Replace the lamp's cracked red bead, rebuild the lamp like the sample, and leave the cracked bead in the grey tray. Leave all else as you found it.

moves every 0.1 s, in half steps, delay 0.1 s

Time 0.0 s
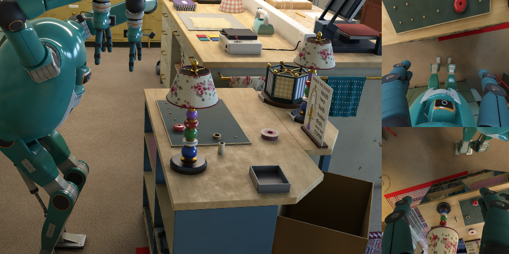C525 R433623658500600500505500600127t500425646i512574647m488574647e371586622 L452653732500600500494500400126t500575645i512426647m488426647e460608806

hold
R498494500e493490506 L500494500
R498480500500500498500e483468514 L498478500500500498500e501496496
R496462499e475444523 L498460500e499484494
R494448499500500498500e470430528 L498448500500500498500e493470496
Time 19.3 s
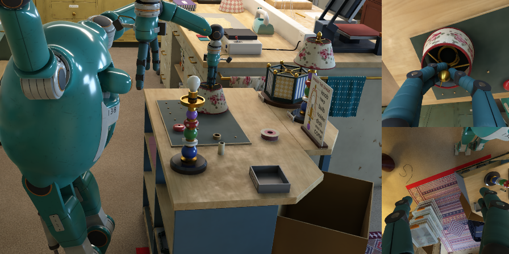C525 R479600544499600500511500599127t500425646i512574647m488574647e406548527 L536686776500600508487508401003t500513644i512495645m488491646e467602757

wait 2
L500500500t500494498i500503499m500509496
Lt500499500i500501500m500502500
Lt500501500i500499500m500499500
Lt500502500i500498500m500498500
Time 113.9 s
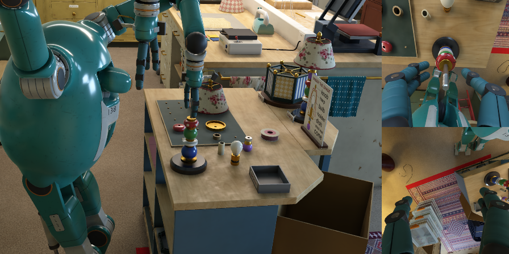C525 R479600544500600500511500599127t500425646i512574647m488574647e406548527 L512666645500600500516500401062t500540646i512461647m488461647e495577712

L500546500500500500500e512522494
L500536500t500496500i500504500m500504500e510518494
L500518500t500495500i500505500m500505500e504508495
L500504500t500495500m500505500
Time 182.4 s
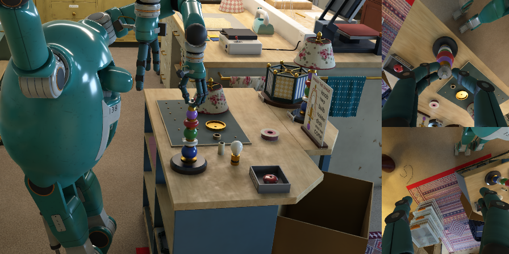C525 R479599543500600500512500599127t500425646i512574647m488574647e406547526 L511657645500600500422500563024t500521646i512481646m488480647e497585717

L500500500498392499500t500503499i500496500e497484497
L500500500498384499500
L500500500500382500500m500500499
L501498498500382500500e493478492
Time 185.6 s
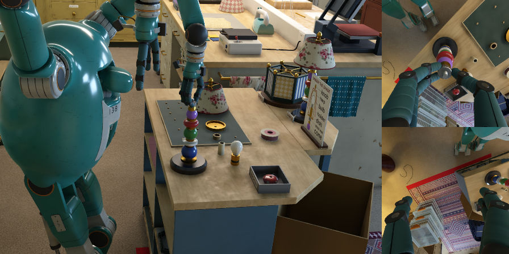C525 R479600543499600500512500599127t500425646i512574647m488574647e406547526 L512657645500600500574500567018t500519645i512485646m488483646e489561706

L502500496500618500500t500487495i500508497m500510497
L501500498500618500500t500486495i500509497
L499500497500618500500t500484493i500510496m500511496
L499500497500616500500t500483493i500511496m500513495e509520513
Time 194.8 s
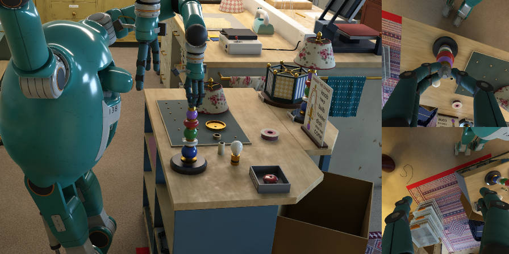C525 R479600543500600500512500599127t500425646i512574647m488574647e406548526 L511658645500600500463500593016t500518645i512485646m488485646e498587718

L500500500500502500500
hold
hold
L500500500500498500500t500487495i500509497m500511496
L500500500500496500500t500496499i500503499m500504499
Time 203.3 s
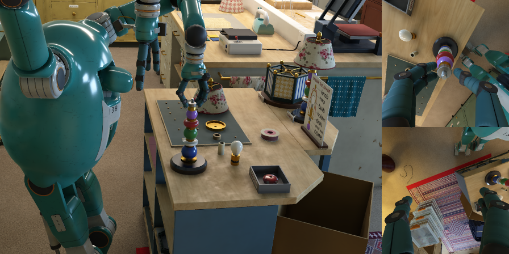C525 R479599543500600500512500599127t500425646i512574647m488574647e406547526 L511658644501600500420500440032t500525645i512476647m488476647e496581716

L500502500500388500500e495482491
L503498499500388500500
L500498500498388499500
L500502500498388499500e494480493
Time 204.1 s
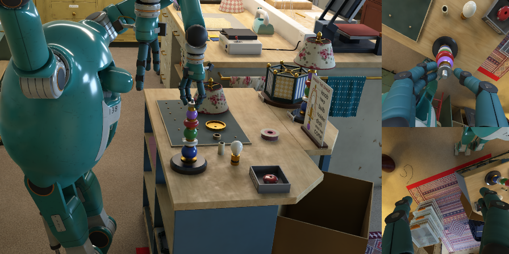C525 R479600543499600500512500599127t500425646i512574647m488574647e406548526 L512658644500600500568500427032t500525645i512476647m488476647e494573713

L500498500500388500500
L499502502500388500500e492478488
L502500501500388500500
L500500500500388500500
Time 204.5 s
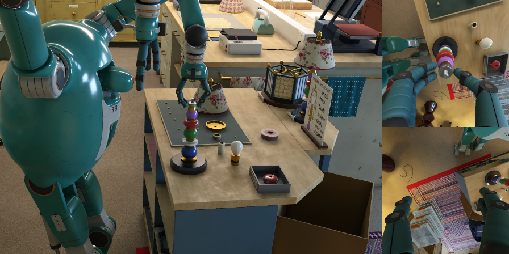C525 R479600543499600500512500599127t500425646i512574647m488574647e406547526 L512658645500600500599500512032t500525645i512476647m488476647e492567709

L500498500500390500500t500496500i500504500m500504500e486472483
L499500502500408500500t500495500i500505500m500505500
L499500502500430500500i500505500m500505500
L499502502500460500500t500495500i500505500m500505500
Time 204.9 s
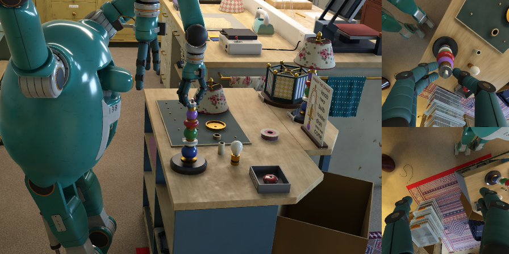C525 R479599543500600500512500599127t500425646i512574647m488574647e406547527 L512658645500600500573500568025t500521645i512480647m488480647e490563706

Lt500501500i500505500m500505500
Lt500501500i500505500m500505500
L498500499500500500500i500502500m500501500
L500500500t500487496i500508497m500509497
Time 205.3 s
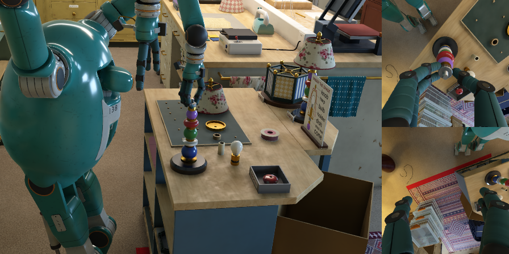C525 R479600543500600500512500599127t500425646i512574647m488574647e406547527 L511658645500600500565500576021t500522646i512484647m488484647e489562706

Lt500475490i500516493m500517493
L500500500500502500500t500468483i500522489m500524488
L500498500500508500500i500522489
L498498499500518500500t500470484i500523489m500524488
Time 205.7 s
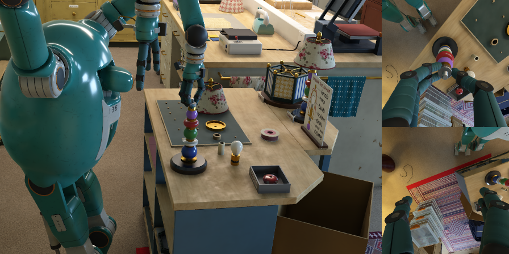C525 R479600543499600500512500599127t500425646i512574647m488574647e406547527 L512658645500600500565500576015t500518645i512486646m488485646e489562706

L498498499500536500500
L500498500500554500500
L500498500500572500500
L500498500500584500500
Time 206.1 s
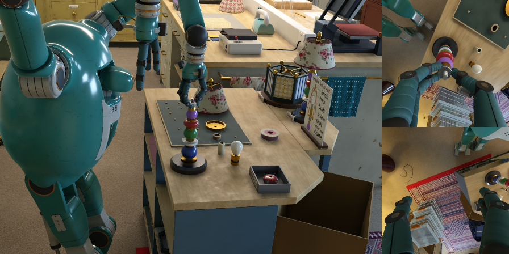C525 R479599543500600500512500599127t500425646i512574647m488574647e406547527 L512658645500600500586500552015t500518645i512486646m488485646e490564707

L500498500500590500500e508516512
L500498500500592500500
L500498500500590500500
L500498500500590500500
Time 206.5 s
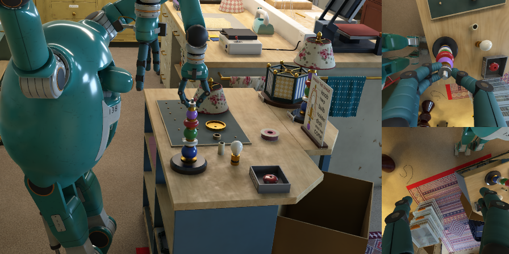C525 R479600543499600500512500599127t500425646i512574647m488574647e406548526 L512658645500600500599500487015t500518645i512486646m488485646e492568710

L500498500501592498500e505514509
L500500500501590498500
L500498500500582500500
L502498501500572500500
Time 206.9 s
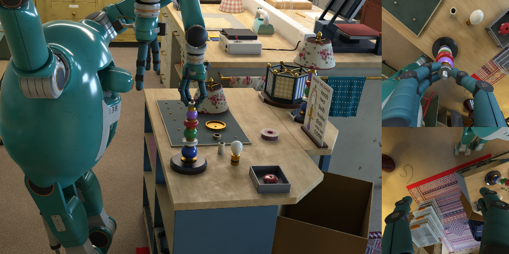C525 R479599543500600500512500599127t500425646i512574647m488574647e406547526 L512658645500600500570500429015t500518645i512486646m488485646e494572712

L502498501500568500500
L502498501500566500500e501504503
L501498503500550500500
L502498501500532500500
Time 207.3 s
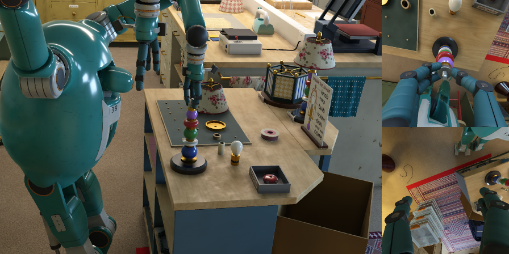C525 R479599543500600500512500599127t500425646i512574647m488574647e406547526 L512658645500600500525500403015t500518645i512486646m488485646e495575713

L502498501500524500500
L501498503500522500500
L501498503501522498500
L502498501501522498500
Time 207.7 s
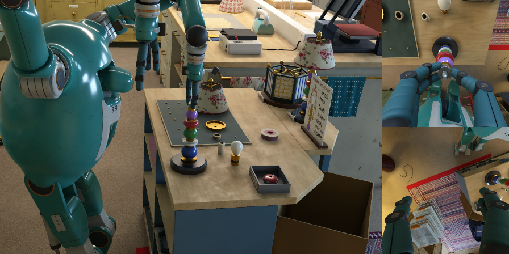C525 R479600543500600500512500599127t500425646i512574647m488574647e406547526 L512658645500600500507500400015t500518645i512486646m488485646e495576714

L502500501500522500500
L502498501500522500500
L502498501500522500500
L502498501500522500500
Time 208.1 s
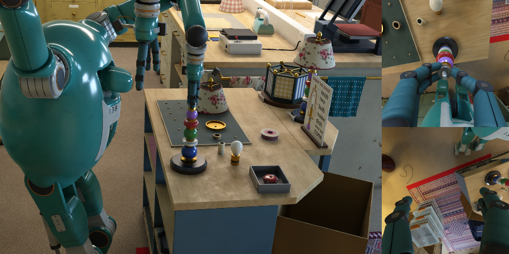C525 R479600543500600500512500599127t500425646i512574647m488574647e406547526 L512658644500600500490500400015t500518645i512486646m488485646e495577714

L502498501500522500500
L502498501500522500500
L502498501500522500500
L504498502500522500500
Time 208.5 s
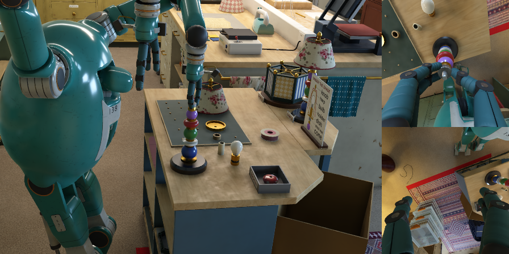C525 R479600543500600500512500599127t500425646i512574647m488574647e406547526 L512658644500600500474500403015t500518645i512486646m488485646e496578714

L504498502500522500500
L500500500500500500500
hold
L500500500500494500500
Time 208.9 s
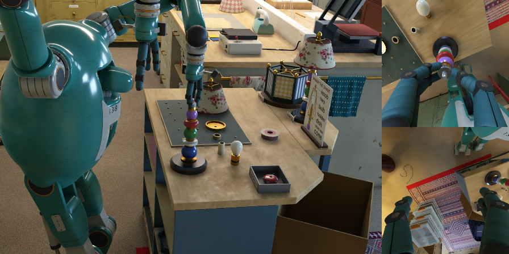C525 R479599543500600500512500599127t500425646i512574647m488574647e406547526 L512658644500600500469500405015t500518645i512486646m488485646e496578715

hold
hold
L500500500500526500500
L500500500500554500500
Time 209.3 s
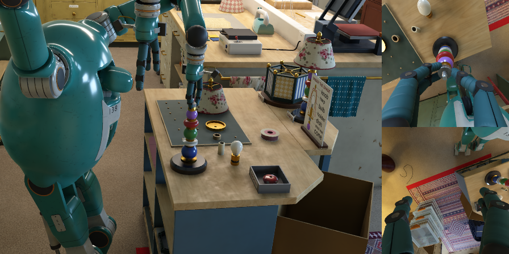C525 R479600543500600500512500599127t500425646i512574647m488574647e406547526 L512659644500600500468500405015t500518645i512486646m488485646e496578714

L499500502500564500500
L499500502500562500500
L500500500500540500500
hold
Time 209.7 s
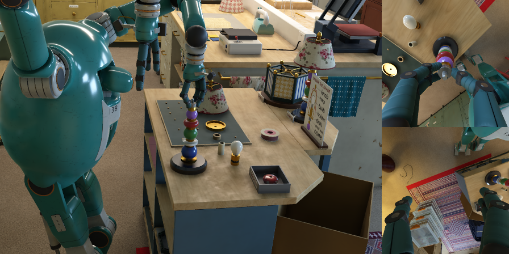C525 R479600543499600500512500599127t500425646i512574647m488574647e406547526 L511659644500600500431500428015t500518645i512486646m488485646e497581715

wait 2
Lt500484493i500512495m500513495
Lt500501500i500501500m500501500
Lt500501500i500499500m500499500
Lt500502500i500498500m500497500
L500500500t500503500i500497500m500496500
Lt500505500i500493500m500494500
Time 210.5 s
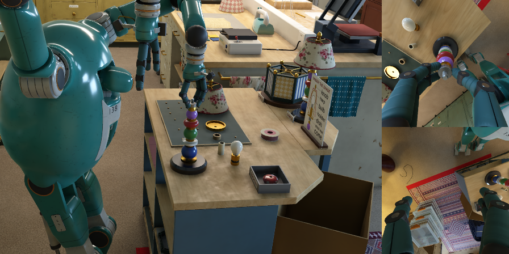C525 R479600543500600500512500599127t500425646i512574647m488574647e406547526 L512658644500600500429500429020t500520645i512484646m488483647e497581716

Lm500494500
Lt500502500m500496500
hold
hold
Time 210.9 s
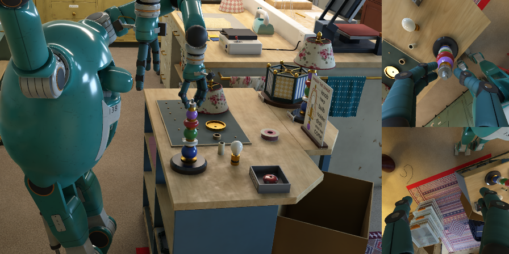C525 R479600543500600500512500599127t500425646i512574647m488574647e406547526 L512658644500600500429500430031t500525645i512477646m488477647e497581716

L500494500t500508500i500491500m500491500e496490498
L500484500500502500500t500517500i500483500m500483500
L500468500500504500500t500524500i500476500m500476500
L500454500500506500500t500524500i500475500m500475500
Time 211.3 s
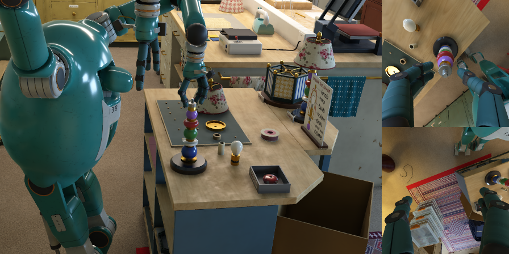C525 R479600543500600500512500599127t500425646i512574647m488574647e406547526 L511655645500600500428500431061t500540646i512462647m488462647e496579716

L503450508500508500500
L508462521500508500500t500509500
L516478542500508500500
L525498571500510500500
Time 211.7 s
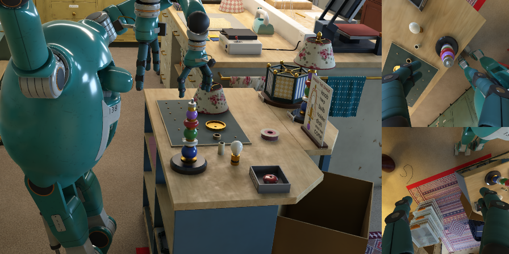C525 R479600543500600500512500599127t500425646i512574647m488574647e406547526 L513647648500600500424500435094t500556646i512445647m488445647e493576718

L532518594500512500500e468518569
L536536604500514500500e466524570
L535550602500516500500e467528562
L533564596502516501500
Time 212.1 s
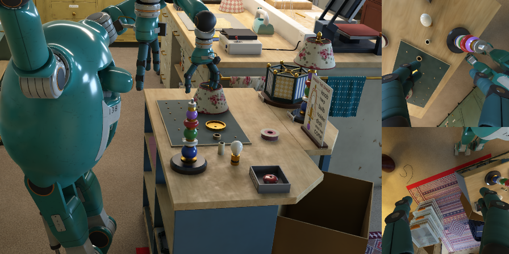C525 R479600543499600500512500599127t500425646i512574647m488574647e406548526 L520652668500600500418500442095t500557646i512445647m488445647e487580732

L531570591502514501500
L530578588500514500500
L533576587501516498500
L531576587501516498500
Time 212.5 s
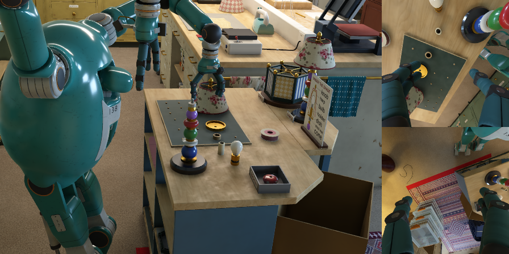C525 R479600543500600500512500599127t500425646i512574647m488574647e406548526 L527668687500600500412499452095t500557646i512445647m488445647e482588742

L531578587500514500500
L530578588500514500500
L530578588501514498500e495528511
L531576587501514498500
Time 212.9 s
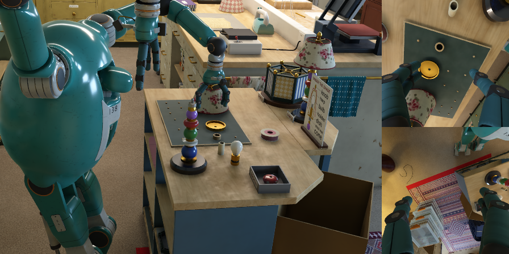C525 R479600543500600500512500599127t500425646i512574647m488574647e406547526 L535687709500600500407500463095t500557646i512445647m488445647e479597748

L529572581500516500500
L526570578500514500500
L521558560501510498500
L512544532501508498500
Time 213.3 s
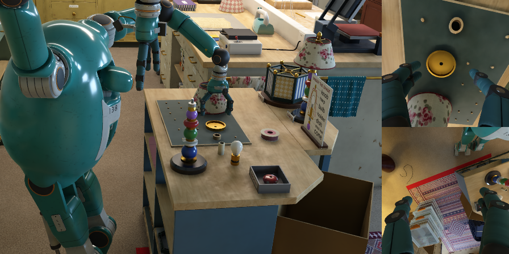C525 R479600543500600500512500599127t500425646i512574647m488574647e406547527 L540700724499600500404499471095t500557646i512445647m488445647e479604748

L506528511501506498500
L501512503
hold
hold
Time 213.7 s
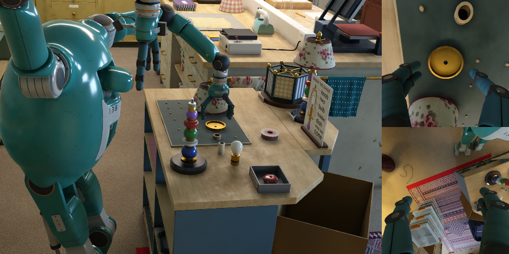C525 R479599543500600500512500599127t500425646i512574647m488574647e406547526 L541705726500600500403500474095t500557646i512445647m488445647e481607748

hold
hold
L501518498
L502534495
L500542496
